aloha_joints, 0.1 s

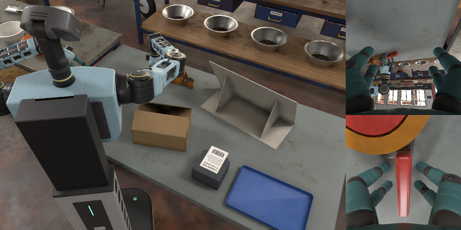R joints 69 38 -79 56 77 -80 -140, 585 -313 809, 0 0 -100, -93 37 0, 40, tips 19 -28 131, 19 28 131, -19 28 131, -19 -28 131. L joints 76 49 -73 125 73 -68 -67, 456 46 1001, 35 -45 -82, 80 61 0, 96, tips 19 56 131, 19 -55 131, -19 -56 131, -19 55 131. Torso joints 681. Base. Camera -693 -273 1839, 68 -7 -73, -11 -99 -1
[1.333, 0.859, -1.273, 2.179, 1.281, -1.188, -1.178, 0.86, 0.019, 0.056, 0.131, 0.019, -0.055, 0.131, -0.019, -0.056, 0.131, -0.019, 0.055, 0.131, 1.207, 0.657, -1.370, 0.986, 1.347, -1.390, -2.446, 0.36, 0.019, -0.028, 0.131, 0.019, 0.028, 0.131, -0.019, 0.028, 0.131, -0.019, -0.028, 0.131, 0.681, 0.000, 0.000, 0.000]

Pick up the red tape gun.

[1.333, 0.859, -1.273, 2.179, 1.281, -1.189, -1.178, 0.86, 0.019, 0.056, 0.132, 0.019, -0.056, 0.131, -0.019, -0.056, 0.131, -0.019, 0.056, 0.131, 1.207, 0.657, -1.370, 0.986, 1.347, -1.389, -2.445, 0.28, 0.019, -0.024, 0.131, 0.019, 0.023, 0.131, -0.019, 0.023, 0.131, -0.019, -0.023, 0.131, 0.681, 0.000, 0.000, 0.000]
